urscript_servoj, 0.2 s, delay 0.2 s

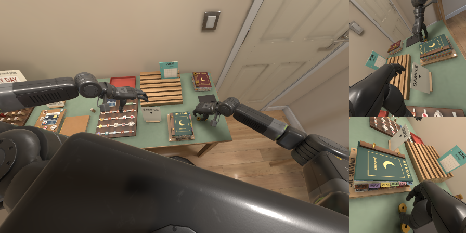R joints 53 32 -84 91 67 -41 -16, 417 -27 32, 0 0 -100, 32 95 0, 18, tips 16 25 124, 16 72 125, 6 43 73, -10 40 65, -21 39 59. L joints 95 94 -121 128 79 -33 -10, 308 315 163, 0 0 -100, -73 68 0, 96, tips 15 23 117, 21 -117 118, 4 -118 119, -13 -118 115, -28 -115 94. Torso joints 396. Base. Head 17 62. Camera 52 21 669, 45 14 -88, 29 -96 0
servoj([0.9196, 0.5582, -1.4603, 1.5907, 1.1732, -0.7152, -0.2724]) # right
rq_move(207) # right
set_thumb([0.016, 0.025, 0.124]) # right
set_index([0.016, 0.072, 0.125]) # right
set_middle([0.006, 0.043, 0.073]) # right
set_ring([-0.010, 0.040, 0.065]) # right
set_little([-0.021, 0.039, 0.059]) # right
servoj([1.6540, 1.6426, -2.1067, 2.2385, 1.3815, -0.5844, -0.1716]) # left
rq_move(0) # left
set_thumb([0.015, 0.023, 0.117]) # left
set_index([0.021, -0.117, 0.118]) # left
set_middle([0.004, -0.118, 0.119]) # left
set_ring([-0.013, -0.118, 0.115]) # left
set_little([-0.028, -0.115, 0.094]) # left
set_torso([0.396])
set_base([0.000, 0.000, 0.0000])
set_head([0.2953, 1.0805])

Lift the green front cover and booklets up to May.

servoj([0.9554, 0.5761, -1.4533, 1.6422, 1.1804, -0.7539, -0.2364]) # right
rq_move(198) # right
set_thumb([0.015, 0.022, 0.124]) # right
set_index([0.015, 0.072, 0.125]) # right
set_ring([-0.010, 0.040, 0.066]) # right
set_little([-0.021, 0.039, 0.060]) # right
servoj([1.6531, 1.6417, -2.1079, 2.2376, 1.3803, -0.5827, -0.1711]) # left
set_index([0.021, -0.117, 0.117]) # left
set_middle([0.004, -0.118, 0.118]) # left
